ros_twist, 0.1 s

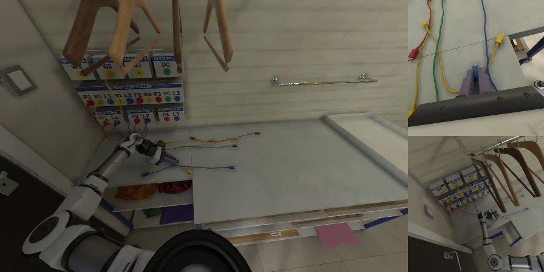R 728 104 19, 0 -70 -71, -100 0 -1, 13. Base. Camera 253 -9 607, 74 -8 -67, -11 -99 0

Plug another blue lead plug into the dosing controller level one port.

twist: {linear: {x: 0.000, y: 0.000, z: 0.000}, angular: {x: 0.00, y: 0.00, z: 0.00}}
gripper: {position: 0.008}
cmd_vel: {linear: {x: 0.000, y: 0.000}, angular: {z: 0.00}}
